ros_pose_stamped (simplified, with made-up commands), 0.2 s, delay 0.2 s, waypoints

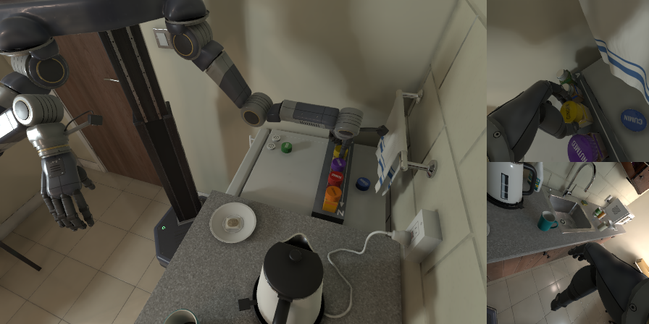R 426 -158 302, 0 0 -100, 100 0 0, 96, tips 15 -12 123, 21 106 124, 4 106 125, -13 107 122, -28 104 102. L 347 646 122, 0 0 -100, 81 -58 0, 45, tips 15 -16 125, 24 -76 126, 6 -76 125, -10 -40 66, -21 -39 60. Base. Camera 910 113 791, -68 18 -71, 32 94 -7
right_pose: {position: {x: 0.4256, y: -0.1582, z: 0.3019}, orientation: {x: -0.707, y: -0.707, z: 0.001, w: 0.001}}
right_gripper: {position: 0.0960}
right_thumb: {thumb_x: 0.0149, thumb_y: -0.0120, thumb_z: 0.1231}
right_index: {index_x: 0.0211, index_y: 0.1056, index_z: 0.1242}
right_middle: {middle_x: 0.0039, middle_y: 0.1063, middle_z: 0.1253}
right_ring: {ring_x: -0.0126, ring_y: 0.1067, ring_z: 0.1216}
right_little: {little_x: -0.0282, little_y: 0.1043, little_z: 0.1022}
left_pose: {position: {x: 0.3466, y: 0.6456, z: 0.1225}, orientation: {x: 0.889, y: 0.458, z: 0.002, w: 0.001}}
left_gripper: {position: 0.0449}
left_thumb: {thumb_x: 0.0147, thumb_y: -0.0163, thumb_z: 0.1246}
left_index: {index_x: 0.0237, index_y: -0.0762, index_z: 0.1255}
left_middle: {middle_x: 0.0061, middle_y: -0.0763, middle_z: 0.1253}
left_ring: {ring_x: -0.0097, ring_y: -0.0404, ring_z: 0.0659}
left_little: {little_x: -0.0210, little_y: -0.0389, little_z: 0.0597}
base: {forward: 0.0000, left: 0.0000, turn_left: 0.000}

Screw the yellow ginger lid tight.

right_pose: {position: {x: 0.4247, y: -0.1579, z: 0.3022}, orientation: {x: -0.707, y: -0.707, z: 0.000, w: 0.001}}
left_pose: {position: {x: 0.3456, y: 0.6464, z: 0.1214}, orientation: {x: 0.935, y: 0.353, z: 0.001, w: 0.000}}
left_gripper: {position: 0.0399}
left_thumb: {thumb_x: 0.0151, thumb_y: -0.0158, thumb_z: 0.1246}
left_index: {index_x: 0.0237, index_y: -0.0695, index_z: 0.1256}
left_middle: {middle_x: 0.0061, middle_y: -0.0702, middle_z: 0.1254}
left_ring: {ring_x: -0.0098, ring_y: -0.0404, ring_z: 0.0649}
left_little: {little_x: -0.0215, little_y: -0.0399, little_z: 0.0585}
base: {forward: 0.0003, left: 0.0000, turn_left: -0.001}
